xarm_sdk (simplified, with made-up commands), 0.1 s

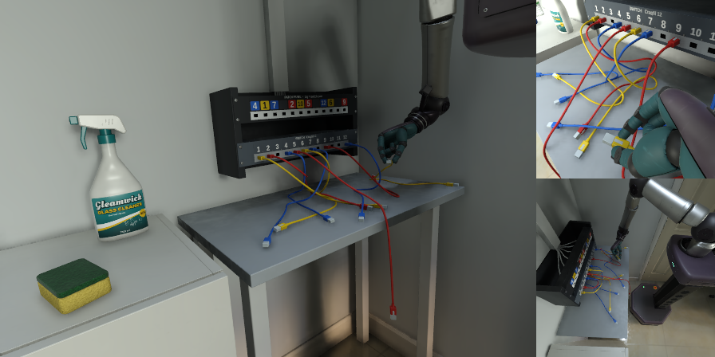R 435 -142 895, -34 58 -74, 87 50 -1, 1, tips 15 36 125, 15 60 126, 6 45 63, -10 43 56, -22 42 51. Base. Camera -43 588 1031, 82 -53 -20, -56 -83 -8
arm.set_servo_cartesian([435.4, -142.1, 895.2, -179.4, -42.3, 119.6])
arm.set_gripper_position(12)
arm.move_thumb(15.5, 36.5, 124.6)
arm.move_index(15.4, 60.4, 126.0)
arm.move_middle(6.5, 45.2, 62.6)
arm.move_ring(-10.2, 42.7, 55.7)
arm.move_little(-22.0, 42.0, 50.6)
base.move(0.0, 0.0, 0.0)

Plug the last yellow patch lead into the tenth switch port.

arm.set_servo_cartesian([452.2, -134.7, 907.3, -179.4, -45.9, 101.6])
arm.set_gripper_position(0)
arm.move_thumb(16.7, 46.4, 121.6)
arm.move_index(17.1, 49.1, 122.7)
arm.move_middle(6.4, 45.0, 63.2)
arm.move_ring(-10.3, 42.8, 55.6)
arm.move_little(-21.3, 41.2, 51.2)
base.move(0.2, 0.0, 0.0)
